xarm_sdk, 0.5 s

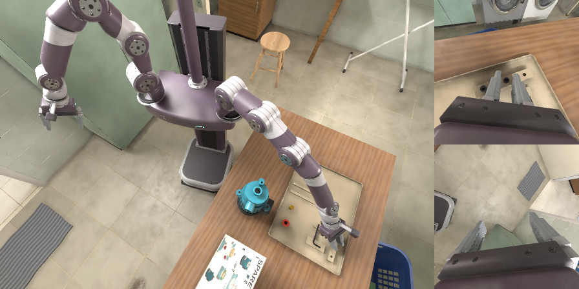R 324 -429 354, 32 -29 -90, 54 -73 42, 94. L 450 759 44, 50 51 -70, 72 -69 1, 25. Base. Camera 567 287 1004, -42 -14 -89, -26 97 -3
right.set_servo_cartesian([323.8, -429.4, 353.7, 155.0, -4.1, 38.7])
right.set_gripper_position(850)
left.set_servo_cartesian([449.6, 758.8, 44.2, 179.1, -45.5, 46.7])
left.set_gripper_position(226)
base.move(0.0, 0.0, 0.0)

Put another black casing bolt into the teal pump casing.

right.set_servo_cartesian([323.7, -429.5, 353.6, 154.9, -4.2, 38.7])
left.set_servo_cartesian([449.7, 758.4, 41.6, 179.2, -45.7, 46.7])
base.move(-0.1, 0.0, 0.0)
